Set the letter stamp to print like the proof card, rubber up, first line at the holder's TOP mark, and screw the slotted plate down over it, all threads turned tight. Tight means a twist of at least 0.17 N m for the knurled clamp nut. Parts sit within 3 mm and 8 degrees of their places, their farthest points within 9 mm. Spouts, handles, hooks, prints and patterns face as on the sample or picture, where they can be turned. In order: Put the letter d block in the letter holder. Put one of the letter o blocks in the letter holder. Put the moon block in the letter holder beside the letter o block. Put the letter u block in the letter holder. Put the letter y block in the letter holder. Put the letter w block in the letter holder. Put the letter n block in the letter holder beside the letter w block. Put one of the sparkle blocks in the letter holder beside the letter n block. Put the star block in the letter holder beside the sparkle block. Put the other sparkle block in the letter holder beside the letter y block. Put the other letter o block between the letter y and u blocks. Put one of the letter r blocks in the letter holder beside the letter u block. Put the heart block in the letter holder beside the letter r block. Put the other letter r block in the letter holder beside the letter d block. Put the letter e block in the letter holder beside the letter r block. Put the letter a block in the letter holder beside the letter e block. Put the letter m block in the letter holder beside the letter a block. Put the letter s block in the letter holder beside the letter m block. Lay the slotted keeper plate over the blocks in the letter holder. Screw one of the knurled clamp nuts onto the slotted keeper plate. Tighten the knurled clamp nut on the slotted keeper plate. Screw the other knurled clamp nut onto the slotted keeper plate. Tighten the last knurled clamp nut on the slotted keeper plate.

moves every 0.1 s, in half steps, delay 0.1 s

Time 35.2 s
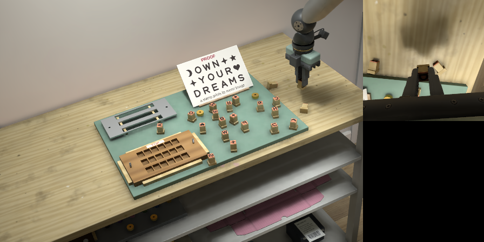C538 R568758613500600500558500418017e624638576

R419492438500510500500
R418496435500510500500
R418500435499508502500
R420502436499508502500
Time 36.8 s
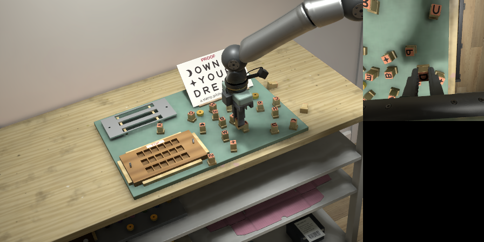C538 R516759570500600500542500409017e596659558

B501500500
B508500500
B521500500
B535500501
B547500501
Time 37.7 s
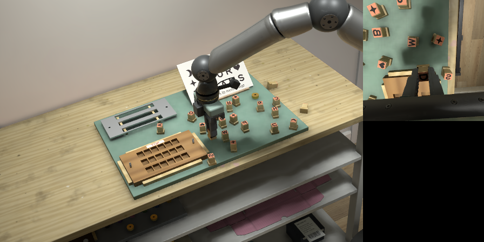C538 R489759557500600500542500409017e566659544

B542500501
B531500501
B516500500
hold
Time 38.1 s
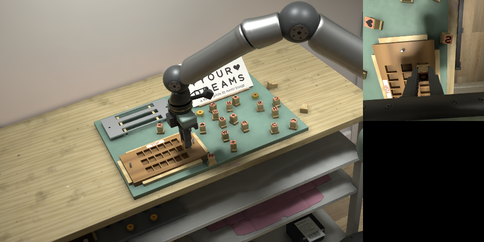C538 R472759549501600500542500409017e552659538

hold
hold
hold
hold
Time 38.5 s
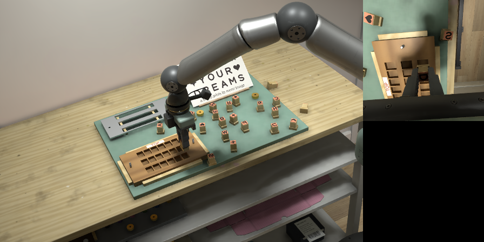C538 R473759550500600500542500409017e553659538

R499516502
R497532501
R497536501
R500532500
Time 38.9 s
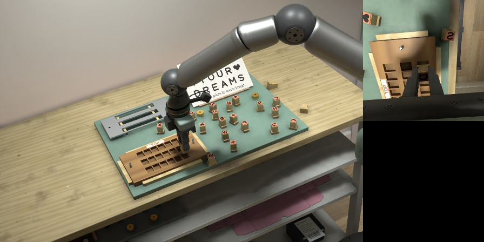C538 R473763550500600500542500409017e551662538

R500528500
R500522500
R500514500
R500508500500502500510
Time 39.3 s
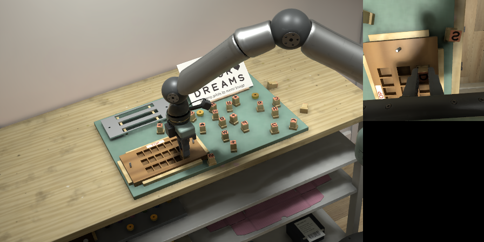C538 R473769550500600500542500409017e550664539

R500502500500502500509
R500502500500500500500
hold
R500496500
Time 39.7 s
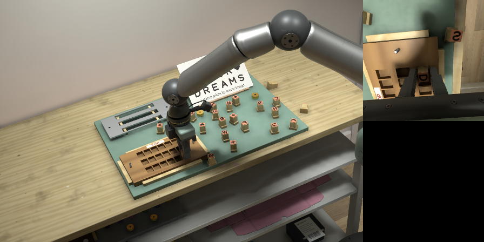C538 R473769550500600500542500409026e549664538

R500480500
R503458502
R517436518499500504500
R532426535497502508505
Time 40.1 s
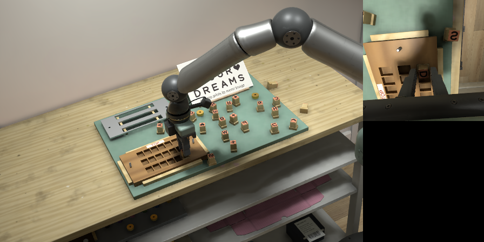C538 R474761552499600500542500409026e553659539

R549436553497502512500
R558454564495502516500
R566468571494504517500
R568480575494504517500
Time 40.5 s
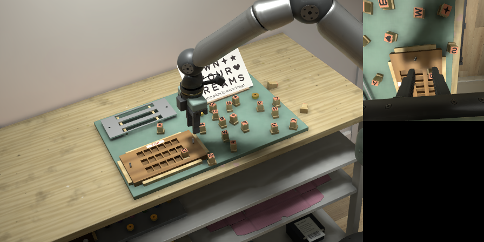C538 R484750563489599497540501408031e568645547

R568490575495502518500
R570496576496504517500
R570500576495504516500
R568504575494502517500
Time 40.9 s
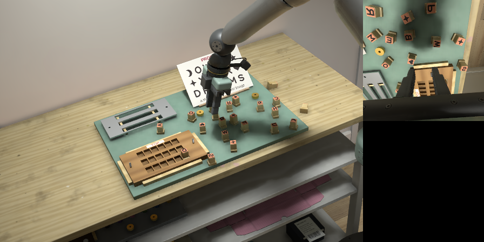C538 R502748582474596493537503407031e582637556

R568508575494502517500
R569512574494504517500
R568516575494504517500
R568518575494502517500
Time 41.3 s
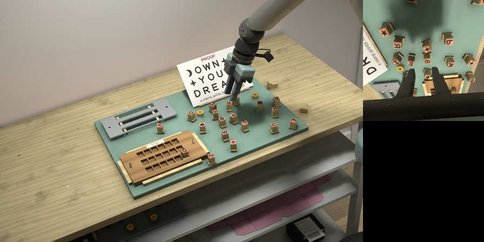C538 R515750597463592489534503406031e594635568

R568520575494502517500
R569522574494502517500
R567524572494502517500
R567528572494502517500
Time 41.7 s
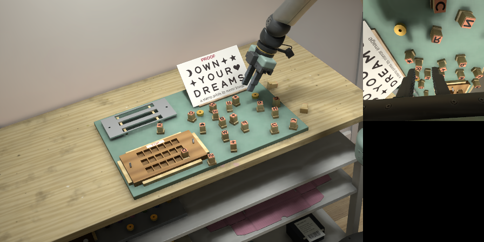C538 R530755613451586485532503405031e605639582

R566532574494502517500
R565534573494504517500
R564534570494504517500
R563536567492502516500
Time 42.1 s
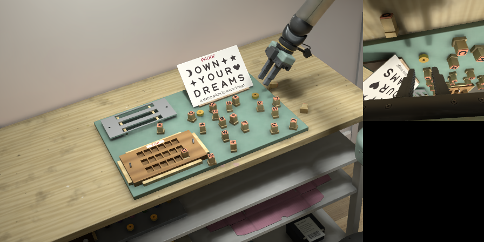C538 R546763632438576482529502404031e617647597

R558536561494502513500
R548532550496502509500
R534524536
R522516524
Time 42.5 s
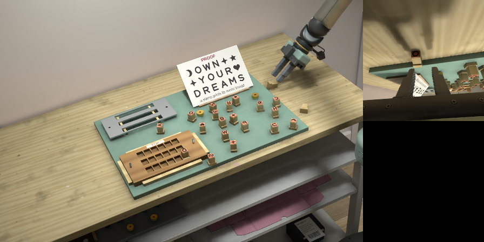C538 R556770643432571480529500404031e624656607

R510508511
hold
R500500500
hold
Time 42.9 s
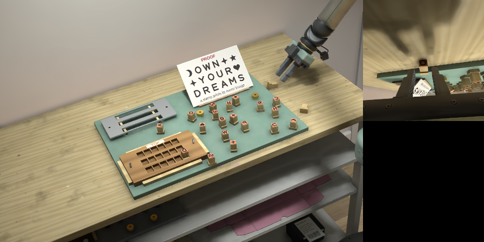C538 R558771645432571480528500404031e624657608

R498502499
R489510498500498500500
R480520494
R476524494500498500500
R478522493
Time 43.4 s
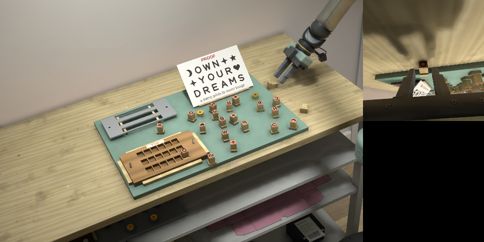C538 R554774643433571479530500405031e623660610

R485516497
R492510497500500500469
R496504499
hold
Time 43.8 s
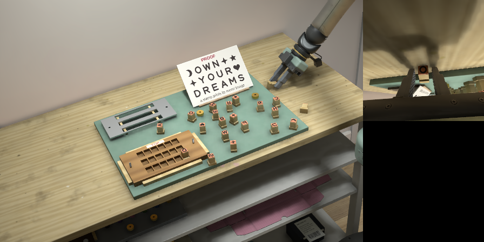C538 R552777643433571479530500405017e622662611

hold
R500496500
R500480500
R498458496502500501500
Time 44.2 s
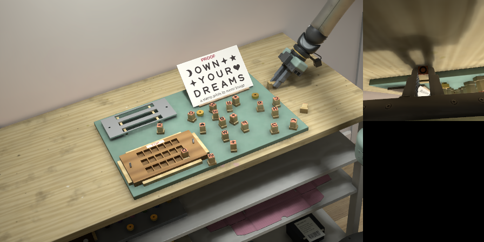C538 R552775643433571479530500405017e622661610

R480436482512496500500
R460424469524490499500e479432436
R441436455538482496500e474432430
R431454445549478494500
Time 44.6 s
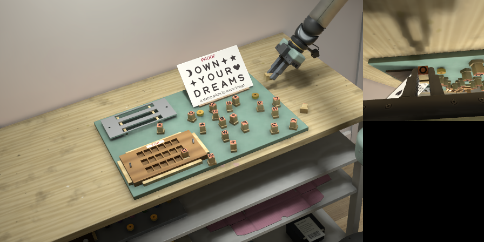C538 R546762638434574485535513407017e618648598

R425468439554476494500
R422478437555476493500
R420486436553474489500e483484475
R423490435552474486500e473492483
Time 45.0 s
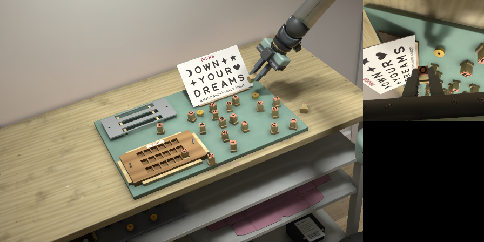C538 R527755622440580507555548431017e614641589

R425494439550476485500e444490468
R427498443548478486500e417486444
R431498448542480487500e408488428
R438500452538482486500e411490421
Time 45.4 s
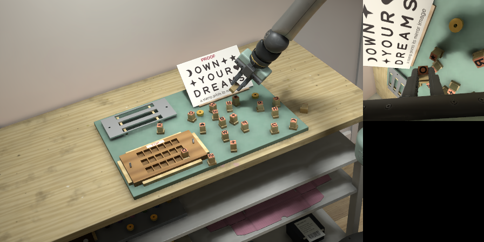C538 R511755609445580526570561462017e599638578

R443500456536482485500e419496423
R453500462529486485500e438502438
R465502470522490488500e454504453
R471502474518490490500e461506461
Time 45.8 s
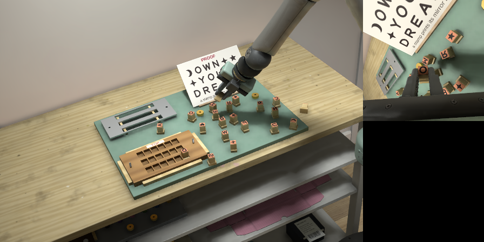C538 R501755602449578537579559482017e585638564

R471504474517490492500e463506454
R470504476518492490500e454508435
R472504477517492489500e448512411
R475504476515492491500e449516395
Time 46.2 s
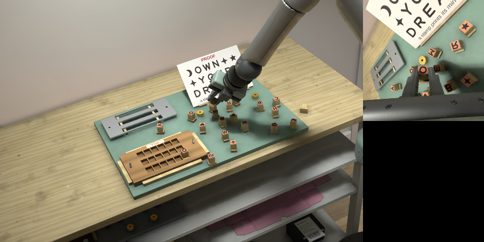C538 R495755597452576544583555496017e575640550

R475504479515492491500e450524386
R475504479515494491500e451534377
R475502479515494491500e453548367
R477502480515494491500e456566359
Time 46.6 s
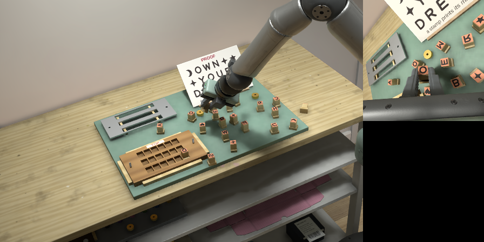C538 R490757592455574549587549507017e565648523

R473500480515492491500e459588350
R463498473520490487500e464618343
R453498462527488484500
R452502460529488481500e484626389
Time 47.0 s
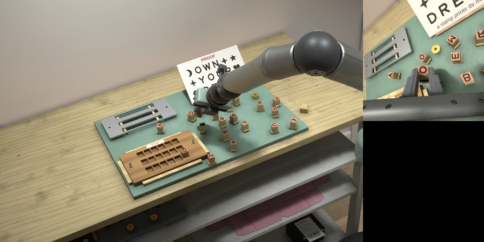C538 R483757586457571556590539519017e557672491

R443506456532486476500e488632411
R429508447538482470500e494654422
R428510441538484470500
R437512447530488476500
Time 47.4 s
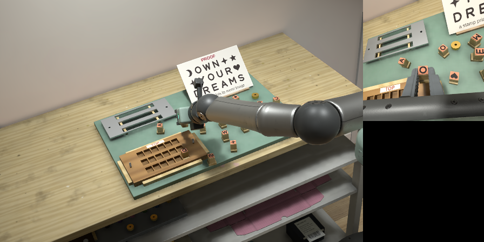C538 R467758573464561571592509539017e556703474

R451512458517494485500
R465510470
R479504484
R493502496500498500500
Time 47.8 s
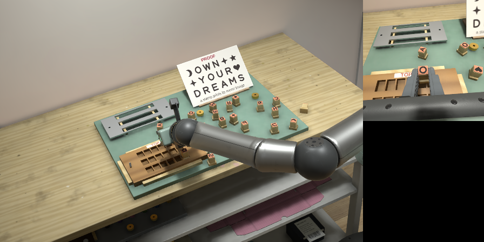C538 R459760566466557575591500541017e555714474

R500500500
hold
hold
hold
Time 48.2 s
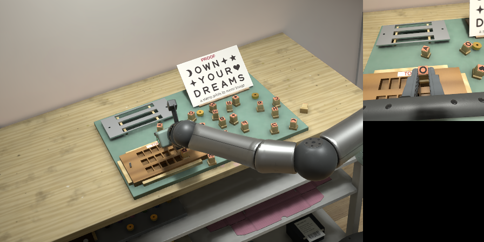C538 R459760566466557575591500542017e555713474

hold
R502500501
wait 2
R500502500
R499510502
R499520502e500516500
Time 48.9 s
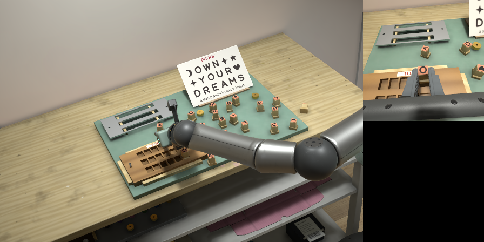C538 R459760566466557574591500542017e555714474

R499524502e500518500
R500522500
R500522500
R500520500
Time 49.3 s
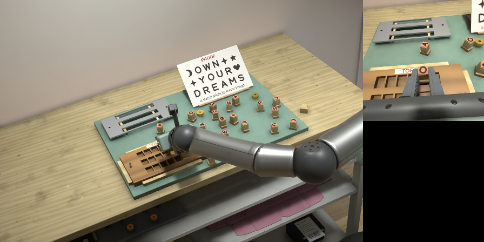C538 R459765566466557575591500542017e554717474

R502516501
R500506500500500500510
R500502500500500500509
hold
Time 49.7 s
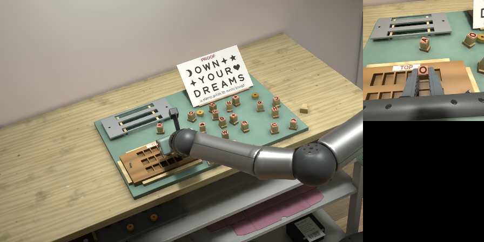C538 R459768566466557575591500542027e554718474

hold
R500496500
R500478500e501492498
R503456499498500499500e501476498
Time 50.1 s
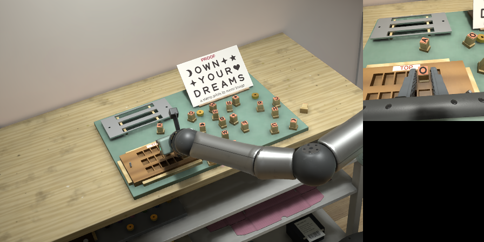C538 R459766566466557574591500542026e554717474

R516434501492504502500
R537422505483508504504
R568436509473512504500
R593462511466516504500e533390497
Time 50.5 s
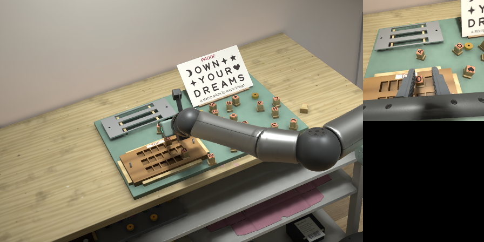C538 R468752567468565569593507537030e558699473

R606482509465518503500
R608494510465520503500
R609502511466522502500e534408522
R611506513465522499500e530418527
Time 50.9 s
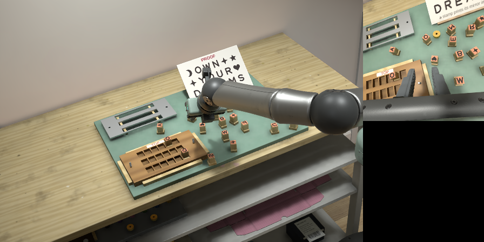C538 R491749570475581553597517520030e566676476

R609510511465524499500e528422535
R611512513465524499500e524430540
R609516511467524495500
R609518511468526494500
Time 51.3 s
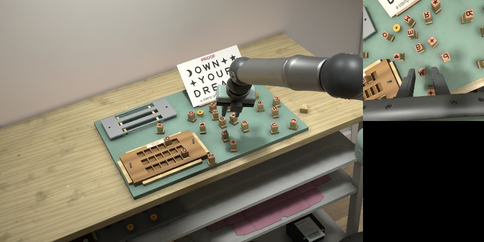C538 R516752573484593534598518498030e571660485

R609522511468526494500e509452551
R611524510468526494500e502462552
R609526509469526492500e495470556
R603526510472524489500e488478559
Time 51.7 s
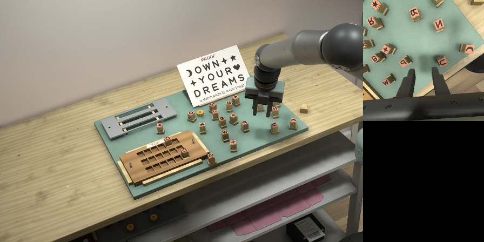C538 R540757575493599513596510475030e572651497

R592526509478520490500e484486554
R578524508484516492500e487492546
R558518507492508495500e491494532
R537512505e498496518
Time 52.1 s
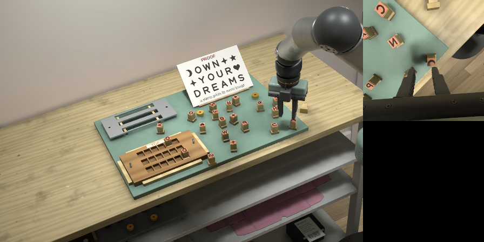C538 R557762577500600500593500463030e570648507

R518506502e500498507
R506502502500500500500e499502502
hold
hold
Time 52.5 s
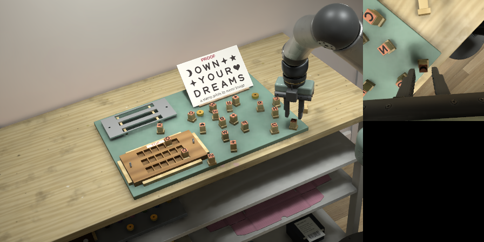C538 R560763578500600500593500463030e570648508

R499512502500504500500
R499526502500506500500
R500532500
R500530500500502500500
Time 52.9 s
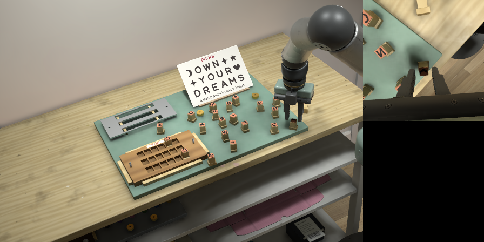C538 R560768578500600500592500461030e566650510

R500522500
R500512500500500500470
hold
hold
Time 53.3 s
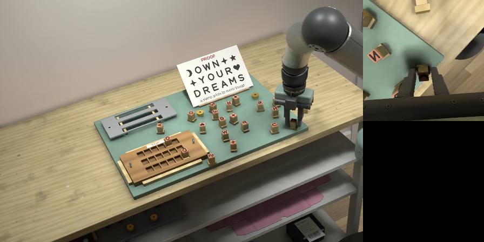C538 R560771578500600500592500460017e564651512

hold
R500498500
R500488500
R497476501500502500500e511496483
R485462497500518500500e512500467
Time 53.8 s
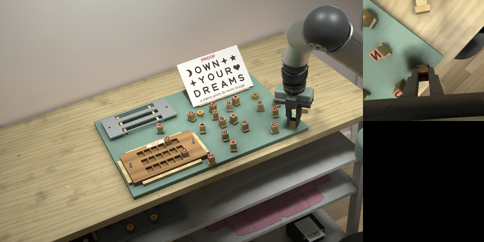C538 R559767578500600500591500458017e566650510

R469454496500538500500e508508458
R450458496500558500500e494526453
R434468495500574500500e478544453
R425478494500582500500e470554459
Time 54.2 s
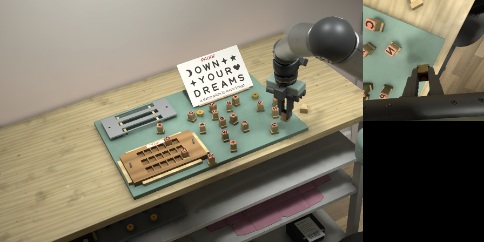C538 R549759577500600500567500426017e565655500

R423486493500586500500e467556467
R423490493500586500500e468556477
R422492492499584502500e469554482
R421496494499584502500e470554488
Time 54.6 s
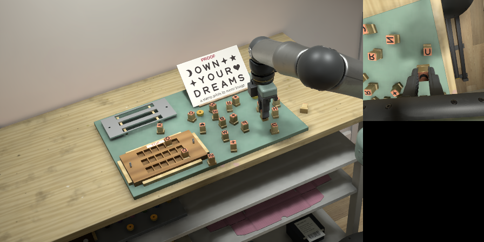C538 R530756575500600500501500400017e558668493

R422498495500584500500e469554492
R423498493500586500500e472552496
R423500493499586502500e473548501
R421502494501584503500e474546507
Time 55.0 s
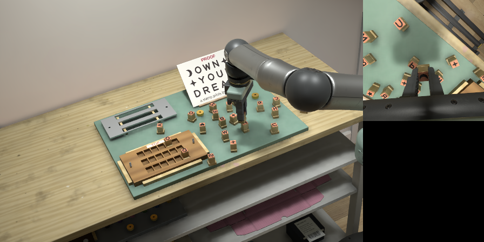C538 R513756573500600500440500420017e551680493

R421502494501584503500e475544510
R423502493499584502500e475540517
R423502493499584502500e475540520
R422504495500584500500e478536524
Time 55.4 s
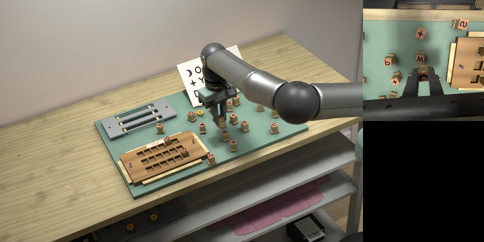C538 R497757571500600500407500464017e546690496

R421504494500586500500e477536528
R422504495499586502500e478536531
R423504493501584503500
R428506494502584501500
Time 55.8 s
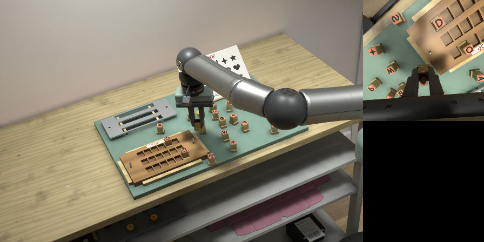C538 R480758570500600500404500527017e541697503

R432506494500584500500e485524538
R443504496499586502500e486522536
R456502498501582503500e488518530
R468500498501566503500e490514522
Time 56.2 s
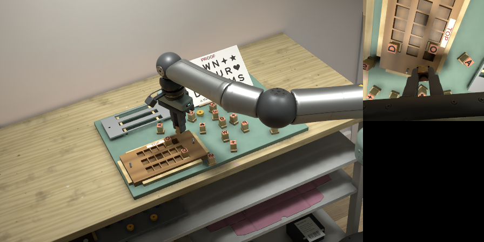C538 R468759568500600500439500579017e537702511

R477502499500548500500
R488502500500526500500
hold
hold
